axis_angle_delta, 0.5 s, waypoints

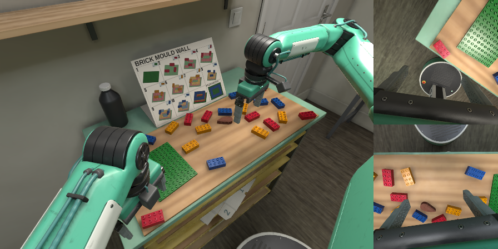R 469 -178 181, 0 0 -100, 8 100 0, 110. L 482 261 174, -1 0 -100, 19 -98 0, 110. Camera 287 315 600, 50 -52 -70, -74 -67 -4

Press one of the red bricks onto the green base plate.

right position: -3.0 -9.5 -6.1; rotation: 0.02 0.00 -1.00 8.3; gripper: 7.4
left position: 1.4 -0.7 -4.7; rotation: 0.02 -0.02 1.00 20.0; gripper: 7.1
